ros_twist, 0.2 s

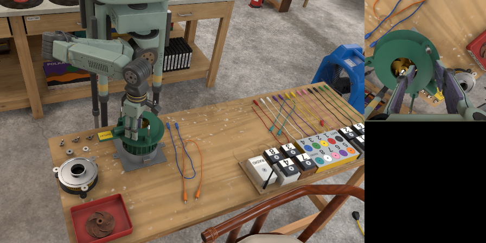R 588 -147 165, 0 0 -100, 70 -71 0, 46. Base. Camera 1357 -430 998, -62 38 -69, 41 90 13

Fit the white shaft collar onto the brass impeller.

twist: {linear: {x: 0.000, y: 0.000, z: 0.160}, angular: {x: 0.00, y: 0.00, z: 0.00}}
gripper: {position: 0.046}
cmd_vel: {linear: {x: 0.000, y: 0.000}, angular: {z: 0.00}}
